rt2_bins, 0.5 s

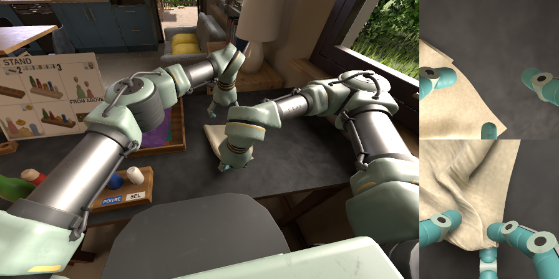R 370 -132 31, 21 -1 -98, -98 0 -21, 21, tips 0 -39 147, 8 2 145, -8 3 146. L 611 -163 72, 29 -7 -96, 94 -17 29, 73, tips 0 45 147, 39 -22 146, -38 -22 147. Base. Head -10 48. Camera 104 -16 478, 65 -11 -75, -17 -98 0

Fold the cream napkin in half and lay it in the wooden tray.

0 128 128 128 128 128 128 244 128 128 128 128 128 128 128 128 128 122 134 105 130 138 142 123 128 128 128 128 128 128 128 128 128 128 128 128 128 128
